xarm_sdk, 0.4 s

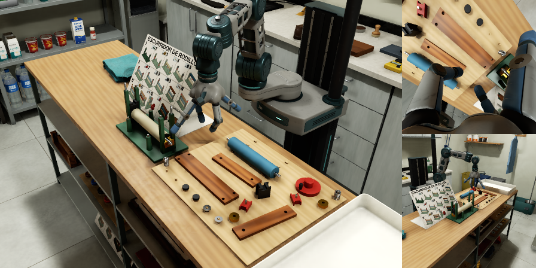R 559 124 181, 0 0 -100, -7 -100 0, 42, tips 0 -31 158, 124 0 138, 0 30 157, -124 0 138. Base. Camera 1209 986 875, -48 -67 -56, -81 59 0
arm.set_servo_cartesian([559.4, 124.2, 181.5, 179.7, 0.1, -3.7])
arm.set_gripper_position(221)
arm.move_thumb(0.0, -30.5, 157.6)
arm.move_index(123.7, 0.0, 138.4)
arm.move_middle(0.0, 30.3, 157.0)
arm.move_ring(-123.7, 0.0, 138.4)
base.move(0.0, 0.0, 0.0)

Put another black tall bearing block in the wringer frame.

arm.set_servo_cartesian([536.5, 244.3, 152.8, 179.8, -0.2, -10.1])
arm.set_gripper_position(224)
arm.move_thumb(0.0, -30.4, 156.8)
arm.move_index(123.3, 0.0, 139.0)
arm.move_middle(0.0, 30.4, 156.9)
arm.move_ring(-123.6, 0.0, 137.8)
